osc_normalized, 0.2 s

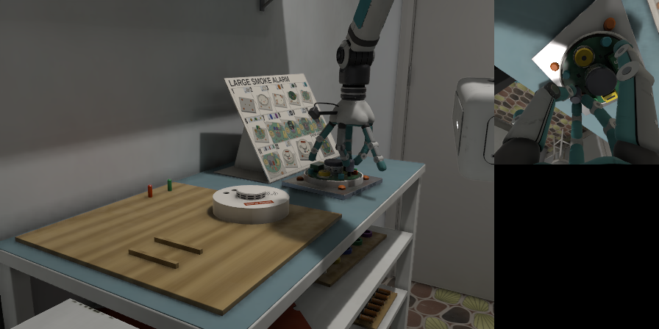R 378 -454 74, 0 0 -100, -31 -95 0, 15, tips 0 -14 147, 89 -29 145, 9 12 146, -10 14 147, -100 -33 140. Base. Camera 187 655 326, 38 -90 -23, -92 -39 0

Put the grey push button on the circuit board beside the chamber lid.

[0.001, -0.001, -0.017, -0.011, -0.004, 0.000, 1.00, 0.000, 0.000, 0.000, 0.000, 0.000, 0.000, 0.000, 0.000, 0.000, 0.000, 0.000, 0.000, 0.000, 0.000, 0.000, 0.000, 0.000, 0.000]
